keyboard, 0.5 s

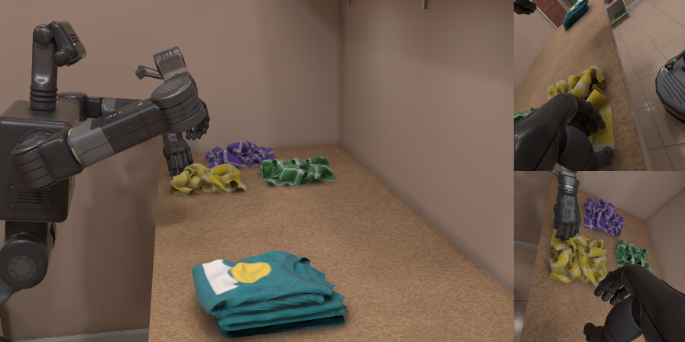R -212 374 1735, -5 99 -13, 39 14 91, 42, tips 15 19 124, 21 75 125, 4 75 125, -12 76 122, -28 78 109. L -289 562 2005, 2 100 -4, -41 4 91, 30, tips 16 -26 123, 21 -68 124, 4 -73 124, -12 -70 122, -27 -72 109. Base. Camera 576, -1 27 96, 100 4 0

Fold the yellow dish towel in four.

R> x1 L> z11 thumb -2 17 3 index 0 -4 1 middle -1 0 1 ring 0 -3 -1 little 0 -1 0
